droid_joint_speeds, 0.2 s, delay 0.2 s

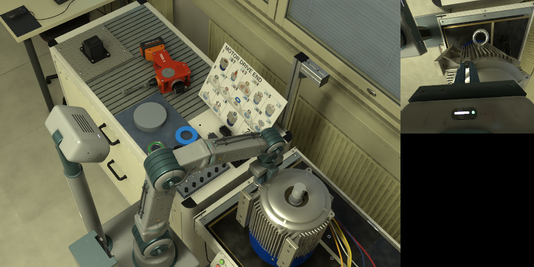R joints 13 3 -1 103 0 73 -102, 454 -102 356, 0 -1 -100, 100 -4 0, 9. Torso joints 597. Base. Camera -273 -620 1798, 38 45 -81, 78 -63 2

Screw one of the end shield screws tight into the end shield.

[-0.07, 0.00, -0.08, 0.00, 0.01, 0.00, 2.06, 1.00, 0.000, 0.000, 0.000, 0.00]
